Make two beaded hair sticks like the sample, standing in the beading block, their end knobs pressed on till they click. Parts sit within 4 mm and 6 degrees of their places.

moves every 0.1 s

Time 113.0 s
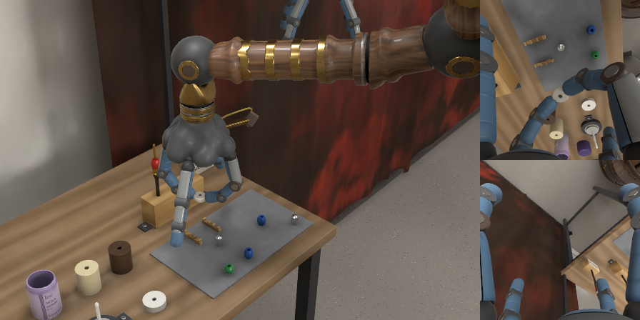C532 R546640602500600500427500432195t500390679i609500679m500609679r391500679e623589535 L481678495500600500596500472018t500518663i624500674m500481663r371500671e579585464

L479460521
L477463524
L475466527
L474469529
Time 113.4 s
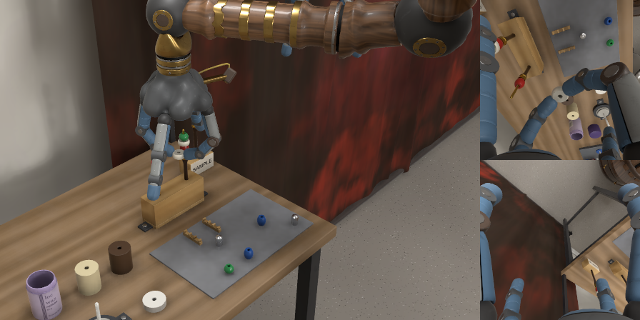C532 R546640602500600500427500432195t500390679i609500679m500609679r391500679e623589535 L470660508500600499596500472018t500518662i623500675m500481662r371500671e570581474

L473476530
L473483529e471480529
L478492523
L485498516
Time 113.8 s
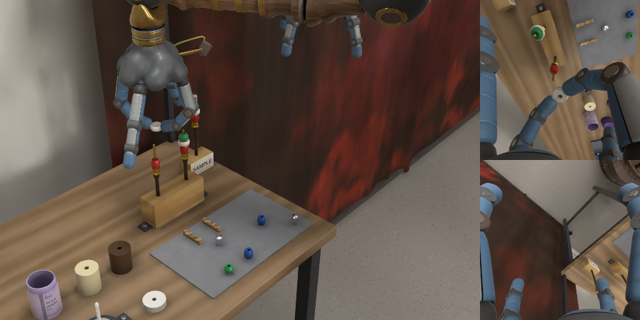C532 R546641602500600500427500432195t500390679i609500679m500609679r391500679e624589534 L459654520501600499596499472018t500518662i623500675m500481662r371500671e558574485

L493500507
hold
hold
hold
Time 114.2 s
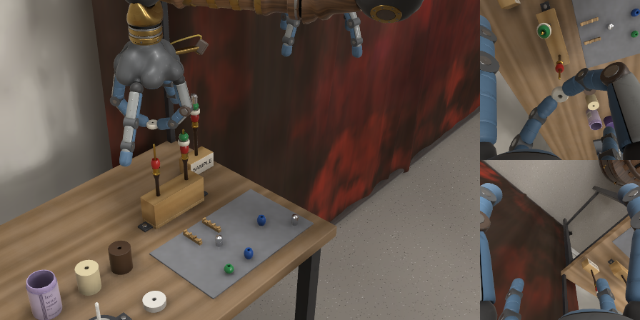C532 R546640602500600500427500432195t500390679i609500679m500609679r391500679e624589534 L458654521500600500596500472018t500518662i623500675m500481662r371500671e556573486

hold
hold
L501501499
L501501499
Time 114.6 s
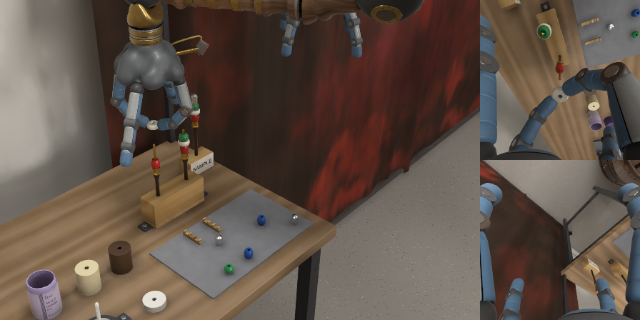C532 R546641602500600500427500432195t500390679i609500679m500609679r391500679e624589534 L458654522500600500596500472018t500518662i623500675m500481662r371500671e556573486

hold
hold
L500506499
L500513499
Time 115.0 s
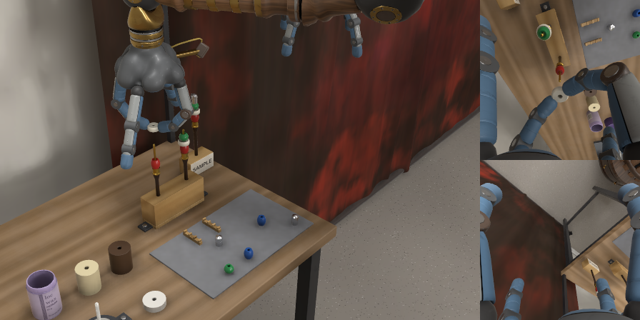C532 R546640602500600500427500432195t500390679i609500679m500609679r391500679e624589534 L458657522500600500596500472018t500518662i623500675m500481662r371500671e556573486

L499516499
L500515499
L500513498
L501512498
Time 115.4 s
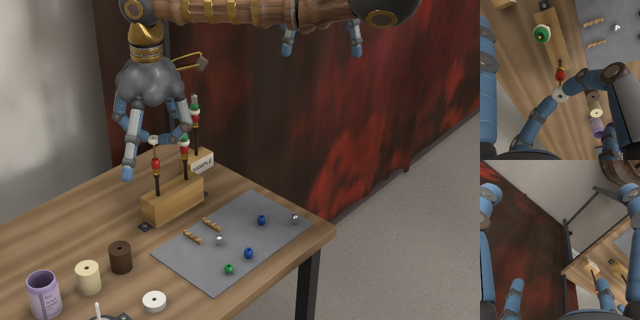C532 R546641602500600500427500432195t500390679i609500679m500609679r391500679e624589534 L458663522500600500596500472018t500518662i623500675m500481662r371500671e554574485

L501516499
L501519499
L501517498e493499501
L500512498
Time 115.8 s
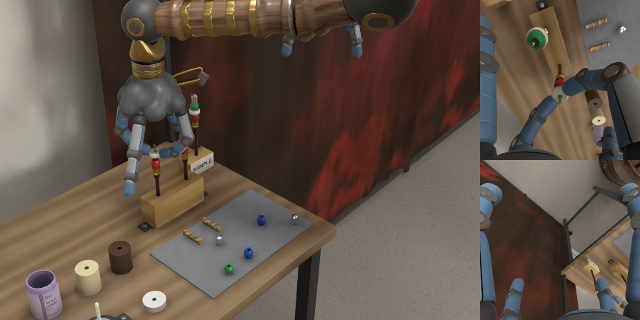C532 R546640602500600500427500432195t500390679i609500679m500609679r391500679e624589534 L458670522500600500596500472018t500518662i623500675m500481662r371500671e552575484

L500506499
hold
hold
hold
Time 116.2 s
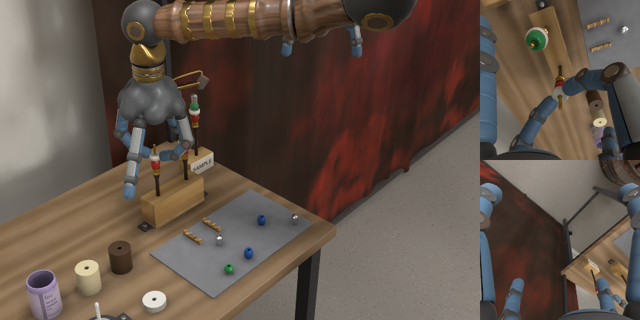C532 R546640602500600500427500432195t500390679i609500679m500609679r391500679e624589534 L458672522500600500596500472018t500518662i623500675m500481662r371500671e552575483

hold
L501499499
hold
L501498499
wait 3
Lt500498499i503500498m499503498
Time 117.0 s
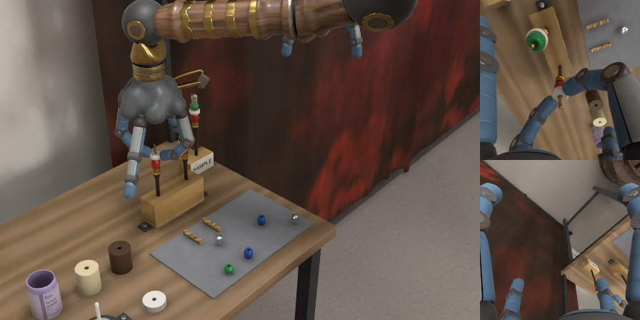C532 R546640602500600500427500432195t500390679i609500679m500609679r391500679e624589534 L458672522500600500596500472018t500518662i623500675m500481662r371500671e552575483

L500499498t500499500i501500500m500501500
Lt500501500m500499500
Lt500502500m500498500
L501499499t500503499m500498499
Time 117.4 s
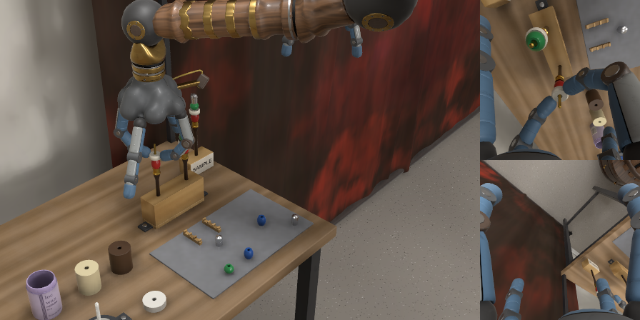C532 R546641602500600500427500432195t500390679i609500679m500609679r391500679e624589534 L458672522500600500596500472020t500519663i623500675m500480663r371500671e552575483

Lt500503499i501500499m500497499r499500499
Lt500506500i512500492m500495500r491500494
Li517500488r490500493
Li517500488r489500492
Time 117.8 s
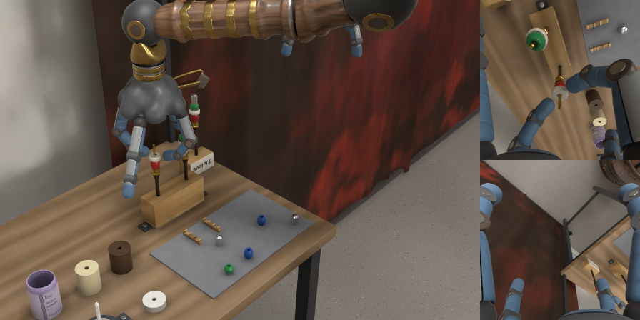C532 R546641602500600500427500432195t500390679i609500679m500609679r391500679e624589534 L458672522500600500596500472029t500525663i629500671m500476662r367500668e552575483

Lr491500493
L500494499i507500494
L500484499i505500496r495500495
L501473499
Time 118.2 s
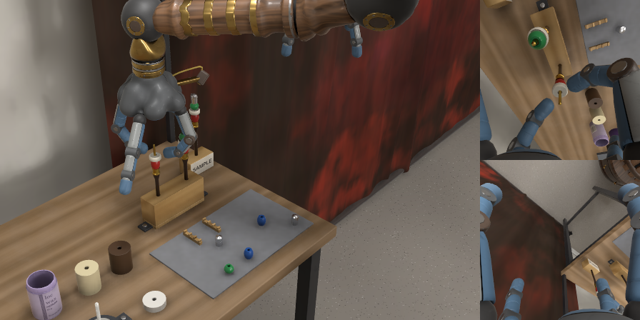C532 R546641602500600500427500432195t500390679i609500679m500609679r391500679e624589534 L458669522500600500596500472033t500526663i644500659m500474663r357500660e553575484

L501463498i502500498
L501463499
L501471499i502500498e501492510
L500483499i503500497
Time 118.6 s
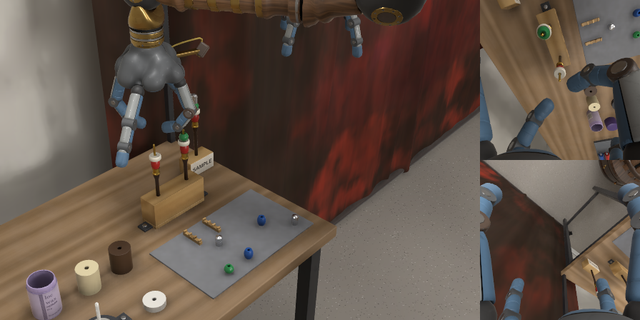C532 R546640602500600500427500432195t500390679i609500679m500609679r391500679e624589534 L458654522500600500596501472033t500527663i643500660m500474663r354500658e557573486

L500493499
hold
hold
Li504500496
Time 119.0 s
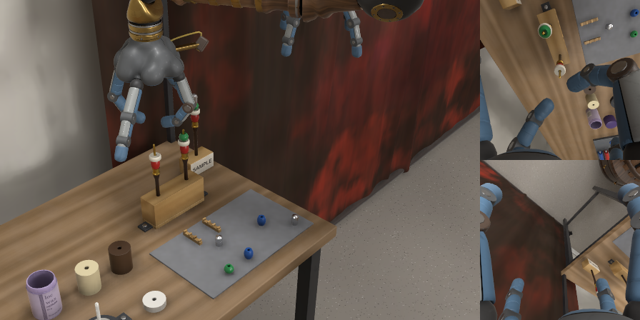C532 R546641602500600500427500432195t500390679i609500679m500609679r391500679e624589534 L458652522500600500596500472033t500527663i643500660m500474663r354500657e557573487

Lt500504503i502500498m500496503r501500502
Lt500521513i494500505m500478513r510500508
Lt500547519i480500513m500455519r522500516
Lt500567513i473500516m500435514r531500518
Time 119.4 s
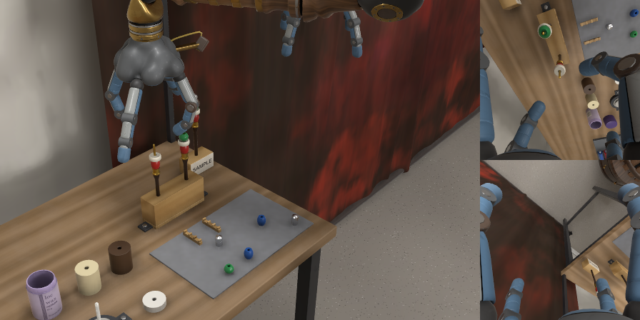C532 R546641602500600500427500432195t500390679i609500679m500609679r391500679e624589534 L458652522500600500596500472099t500561681i628500671m500442680r369500669e557573487

Lt500558502i477500511m500442503r526500513
Lt500536496m500460496r516500507
Li495500500
hold
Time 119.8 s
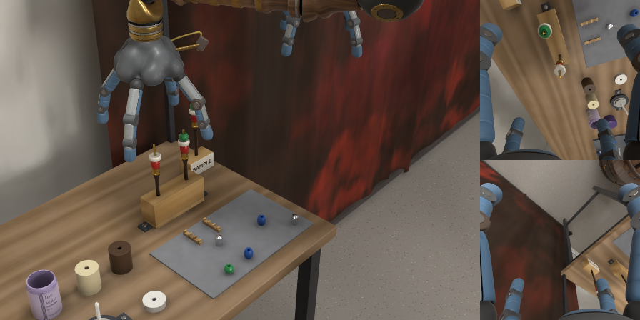C532 R546641602500600500427500432195t500390679i609500679m500609679r391500679e624589534 L458652522500600500596500472196t500609679i610500679m500392679r390500679e557573487

hold
Lt500499500m500501500
L502500496t500489500i494500499m500506500r506500500
L505500493t500487500i488500499m500512500r512500500
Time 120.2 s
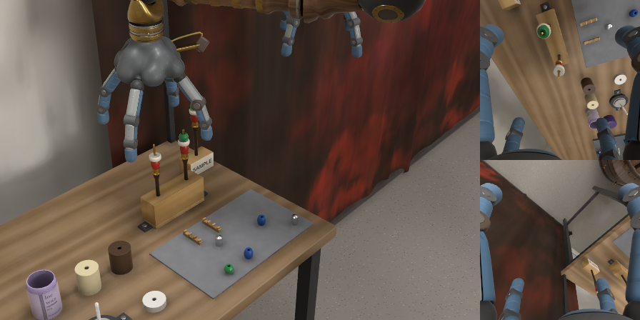C532 R546641602500600500427500432195t500390679i609500679m500609679r391500679e624589534 L459653521500600500596500472188t500603679i605500679m500396679r394500679e557573486

L508501491t500489500m500512500r511500500
L509502489t500494500i489500500m500511500r511500500
L511503487t500495500i488500500m500511500r511500500
L512505486t500496500i487500500m500511500r511500500
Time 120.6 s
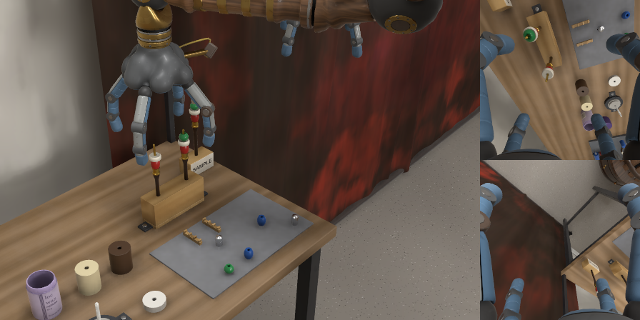C532 R546640602500600500427500432195t500390679i609500679m500609679r391500679e624589534 L463654516500600500596500472162t500593679i590500679m500411679r409500679e561576483

L513507485t500494500i488500500m500511500r511500500
L514509483t500493500i488500500m500511500r511500500
L514510483t500492500i488500500m500512500r511500500e511506490
L514510484t500492500i488500500m500512500r511500500
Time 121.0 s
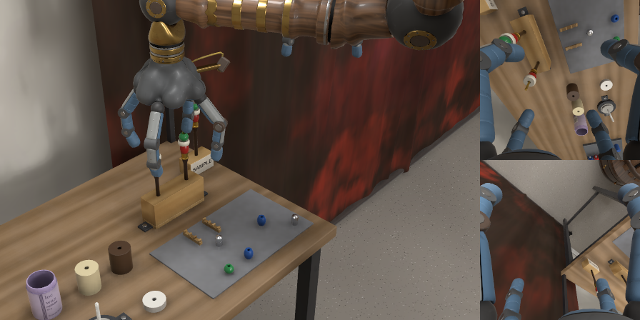C532 R546640602500600500427500432195t500390679i609500679m500609679r391500679e624589535 L469658509500600500596501472140t500584679i575500679m500425679r423500679e567580476

L514511484t500491500i488500500m500512500r511500500
L514512484t500491500i488500500m500512500r512500500
L513512485t500491500i488500500m500512500r512500500
L513512485t500491500i488500500m500512500r512500500
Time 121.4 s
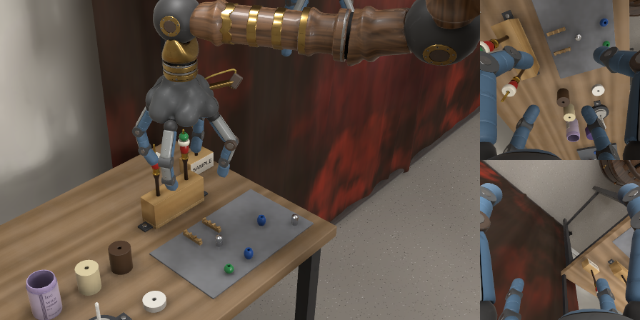C532 R546640602500600500427500432195t500390679i609500679m500609679r391500679e623589535 L475664503499600500596501472114t500573679i561500679m500439679r437500679e573583470

L513513485t500489500i488500500m500512500r512500500
L513513485t500488500i488500500m500512500r513500500
L513513485t500488500i488500500m500513500r513500500
L512514485t500488500i488500500m500513500r513500500
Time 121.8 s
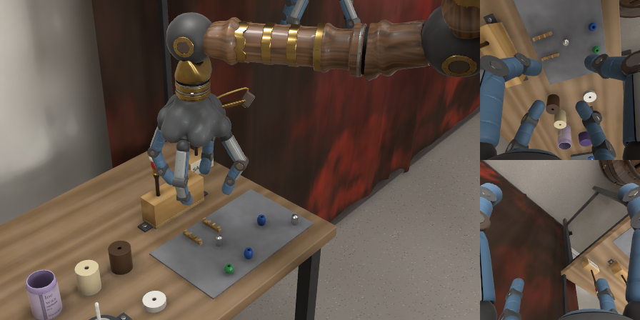C532 R546640602500600500427500432195t500390679i609500679m500609679r391500679e623589535 L479669497500600500596500472088t500560679i548500679m500452679r450500679e578585464

L512514486t500487500i488500500m500513500r513500500
L512514486t500487500i488500500m500513500r513500500
L512515486t500487500i488500500m500513500r513500500
L512515486t500487500i487500500m500513500r514500500
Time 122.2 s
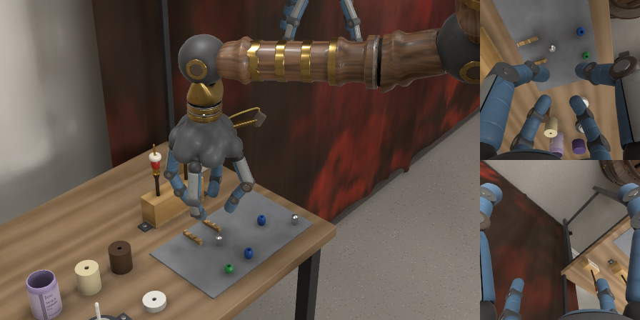C532 R546641602500600500427500432195t500390679i609500679m500609679r391500679e623589535 L485677491500600500596500472052t500541679i532500679m500469680r467500680e583586461

L512515487t500487499i494500499m500507499r507500499
L511515487t500487499i494500499m500505499r507500499
L511516487t500497499i494500498m500506498r507500498
L511516487t500489494i478500490m500522489r523500489
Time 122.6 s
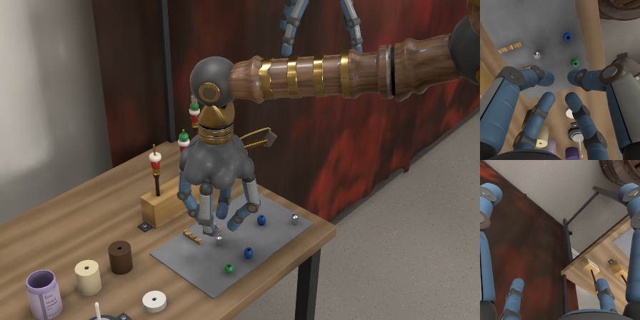C532 R546641602500600500427500432195t500390679i609500679m500609679r391500679e623589535 L490684485500600500596500472032t500529678i523500678m500478678r477500678e587585459

L511516488t500497500i499500500m499500500r501500500
L509517489t500499502i504500503
L508516491t500502503m500489505
L507514492t500498499i497500499m500502499r502500499
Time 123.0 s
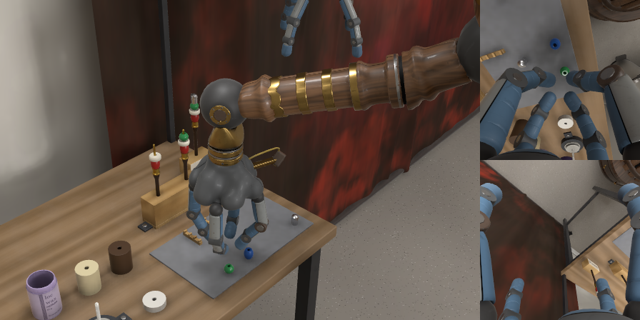C532 R546640602500600500427500432195t500390679i609500679m500609679r391500679e623589535 L494691481500600500596500472029t500526678i523500679m500478678r478500678e589585457

L505512493t500487493i480500489m500520489r520500489
L504511495t500498500i498500499m500502499r502500499
L502508497t500495498i493500496m500506496r507500496
L501505498t500506504i512499506m500488506r488499506
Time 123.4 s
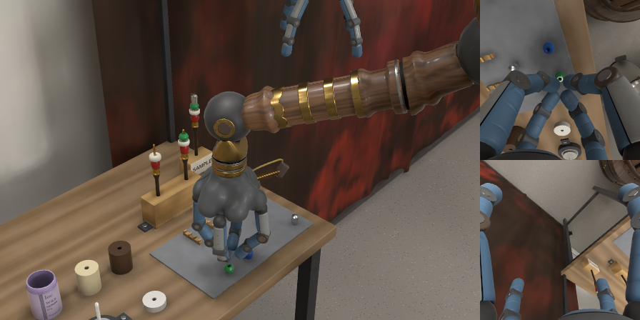C532 R546640602500600500427500432195t500390679i609500679m500609679r391500679e623589535 L495696480500600500596500472013t500519676i513500674m500486673r487501674e589586457

L501503498
hold
hold
hold
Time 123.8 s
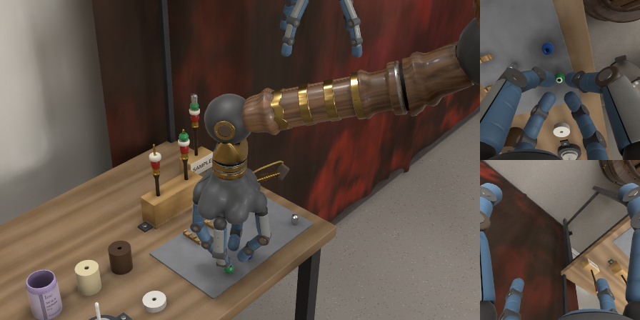C532 R546640602500600500427500432195t500390679i609500679m500609679r391500679e623589535 L495697480500600500596500472028t500524679i523500679m500477679r477500679e589586456

L499510499
L498519500
L498519499
L499514499
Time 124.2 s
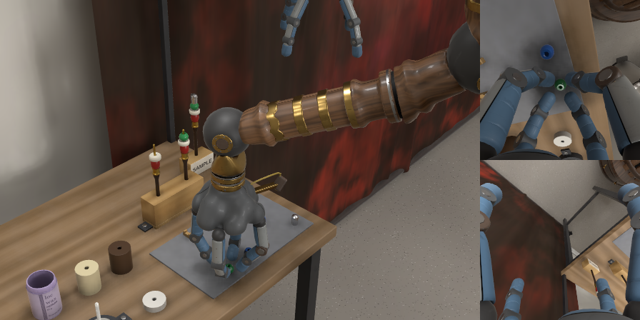C532 R546641602500600500427500432195t500390679i609500679m500609679r391500679e623589535 L495703480500600500596500472028t500524679i523500679m500476679r477500679e585587455

L501507499
hold
hold
hold
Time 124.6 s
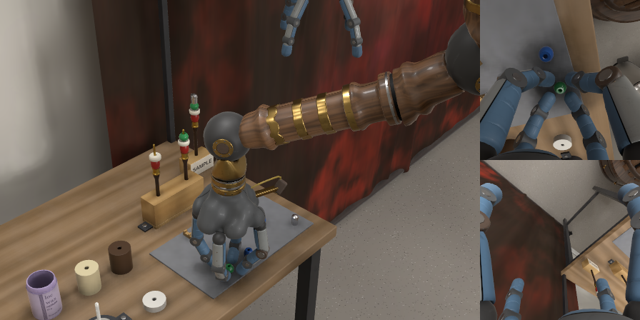C532 R546640602500600500427500432195t500390679i609500679m500609679r391500679e623589535 L495705480500600500596500472028t500524679i523500679m500476679r477500679e585587455

Lt500498500i497500500m500502500r502500500
L500500499t500496500i495500500m500505500r505500500
Lt500496500i495500500
Lt500495500i494500500m500505500r505500500
Lt500496500i494500500m500505500r505500500
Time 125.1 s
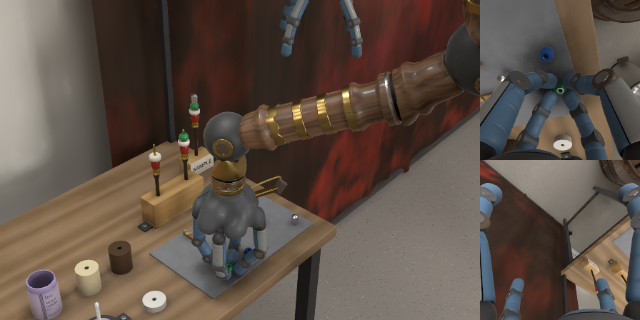C532 R546641602500600500427500432195t500390679i609500679m500609679r391500679e623589535 L495705480500600500596500472019t500519679i518500679m500481679r481500679e585587455

Lt500495500i494500500m500505500r505500500
Lt500495500i499500499m500506500r501500500
Lt500499499i495500497m500503498r504500498
Lt500497497i491500495m500507495r508500495
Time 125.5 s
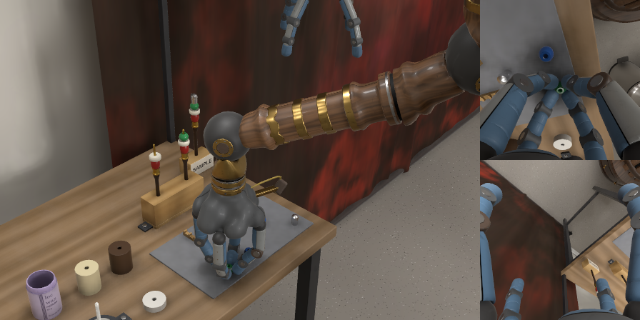C532 R546640602500600500427500432195t500390679i609500679m500609679r391500679e623589535 L495705480500600500596500472013t500516680i516500680m500484680r483500680e585587455

hold
Li493500497m500506497
Lm500505497
hold
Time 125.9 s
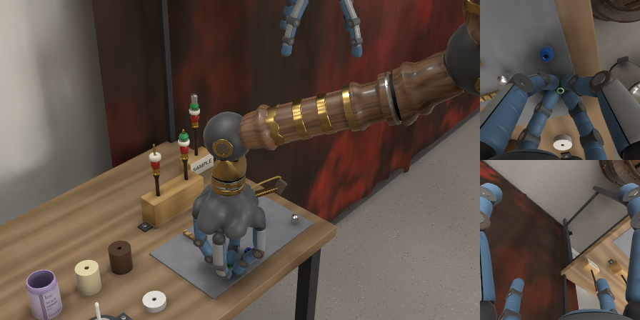C532 R546641602500600500427500432195t500390679i609500679m500609679r391500679e623589535 L495705480500600500596500472013t500517678i516500679m500484679r484500679e585587455

Li493500496r507500497
hold
hold
hold
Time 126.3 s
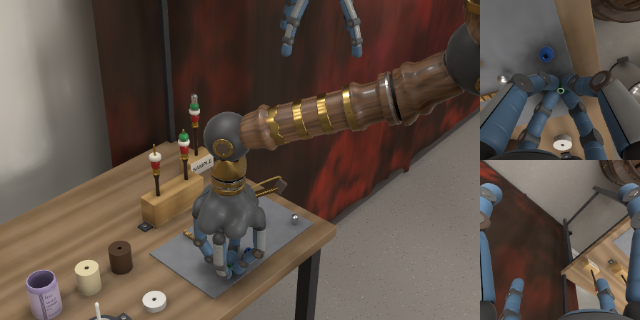C532 R546640602500600500427500432195t500390679i609500679m500609679r391500679e623589535 L495705480500600500596500472013t500517678i515500679m500484678r483500679e585587455

hold
L500500499
hold
hold
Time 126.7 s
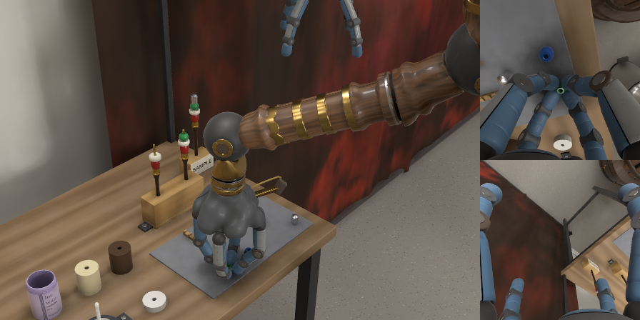C532 R546640602500600500427500432195t500390679i609500679m500609679r391500679e623589535 L495705480500600500596500472013t500517678i515500679m500484678r483501679e585587455

L500491499e501501498
L499481500
L497470503
L494461507
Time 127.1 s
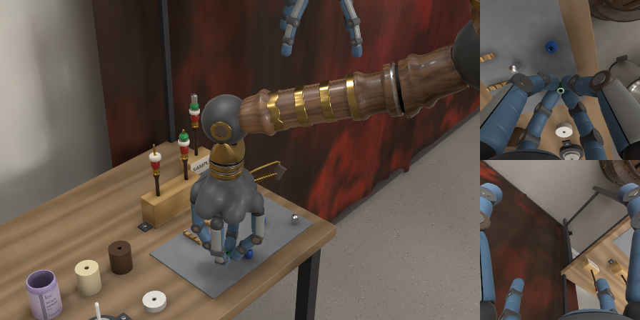C532 R546640602500600500427500432195t500390679i609500679m500609679r391500679e623589535 L494695481500600500596500472013t500517678i515500679m500484678r483501679e587586456

L488458513
L484459517e490500507
L481460520
L479462522i494501497m501505498r508499496
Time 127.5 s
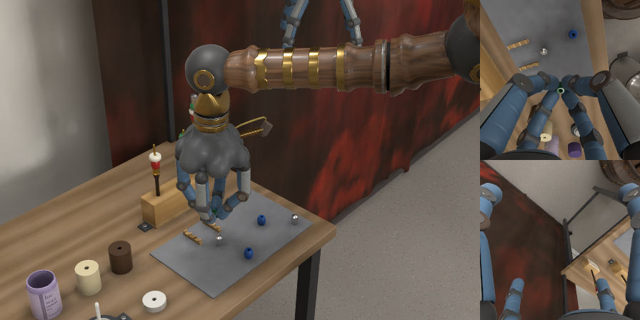C532 R546641602500600500427500432195t500390679i609500679m500609679r391500679e623589535 L486677490500600500596500472013t500517678i515500679m500484678r483501679e585585460

L477464523
L476465524
L476467526
L475469527
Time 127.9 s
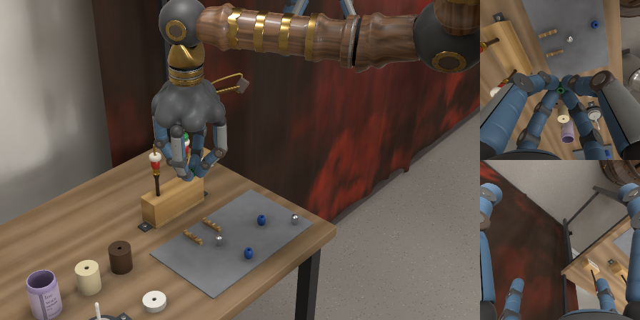C532 R546640602500600500427500432195t500390679i609500679m500609679r391500679e623589535 L477663500500600499596500472013t500517678i516500679m500484679r484500679e576584467

L474472529
L473475530
L472479530e471481532
L473483528e472480531
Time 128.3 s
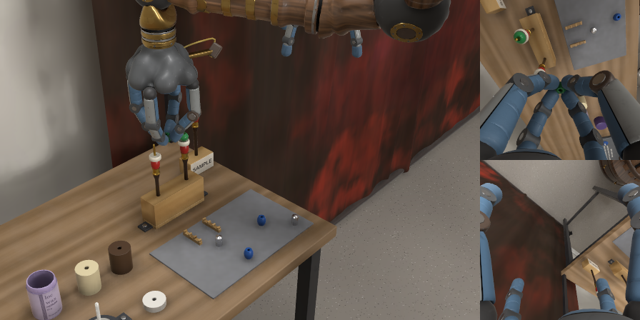C532 R546640602500600500427500432195t500390679i609500679m500609679r391500679e624589535 L463651515501600499596499472013t500517678i516500679m500484679r484500679e563578480

L479490523
L487496515
L494498506
L499499501
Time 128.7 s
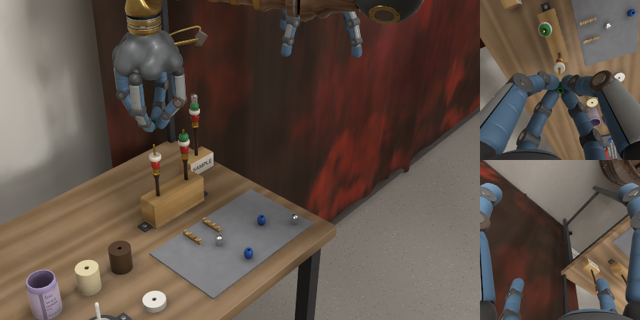C532 R546641602500600500427500432195t500390679i609500679m500609679r391500679e624589534 L458650521500600499596499472013t500517678i516500679m500484679r484500679e556573486

hold
hold
hold
hold
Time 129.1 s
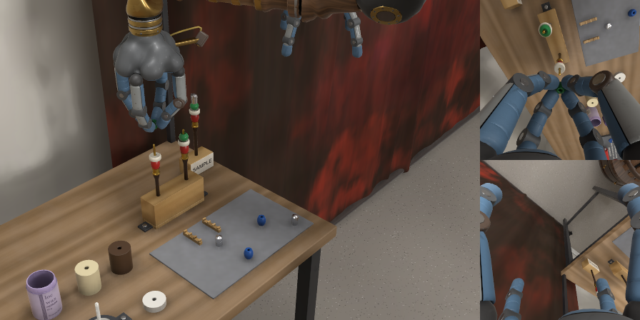C532 R546640602500600500427500432195t500390679i609500679m500609679r391500679e624589534 L458650521500600500596500472013t500517678i516500679m500484679r484500679e556573486

L499506499
L499513499
L499516498
L500515498m499505497r508501496
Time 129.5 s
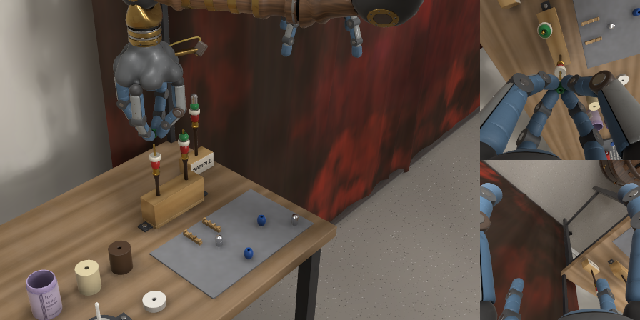C532 R546641602500600500427500432195t500390679i609500679m500609679r391500679e624589534 L457656522500600500596500472013t500517678i516500679m500484679r484500679e555574485

L500513498
L501512499
L501513499
L501513499
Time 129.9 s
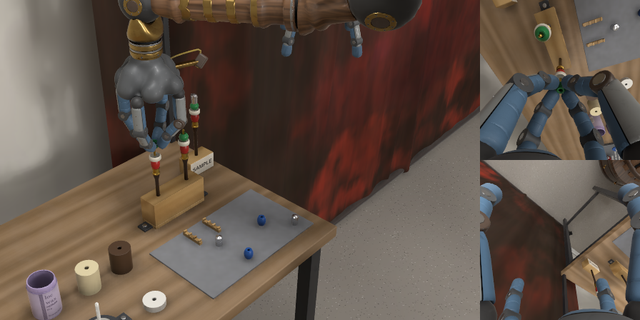C532 R546641602500600500427500432195t500390679i609500679m500609679r391500679e624589534 L458662522500600500596500472013t500517678i516500679m500485678r484501679e554575484

L501511499
L501508498
L501504498
hold
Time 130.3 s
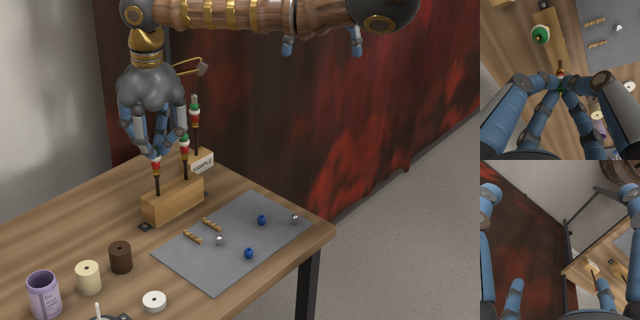C532 R546641602500600500427500432195t500390679i609500679m500609679r391500679e624589534 L458665522500600500596500472013t500517678i516500679m500485678r484501679e553576483

hold
L500499499
Li495500498m500503499r506500497
Lt500499499i498500499m500501499r502500499
Lt500501500i501500500m500499500r499500500
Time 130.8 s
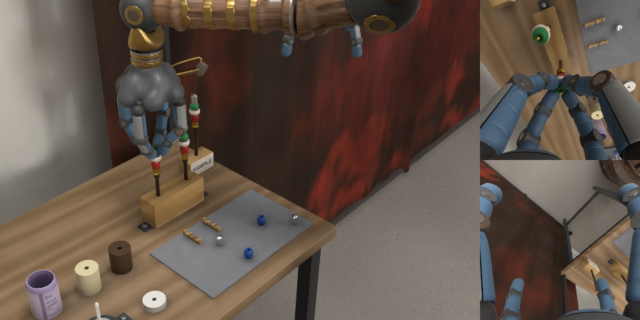C532 R546641602500600500427500432195t500390679i609500679m500609679r391500679e624589534 L458665522500600500596500472014t500517678i516500680m500484679r483501679e553576483

Lt500502500i501500500r499500500
Lt500502500i502500500m500498500r498500500
Lt500503500i502500500m500497500r498500500
Lt500504500i506500500m500495500r495500500
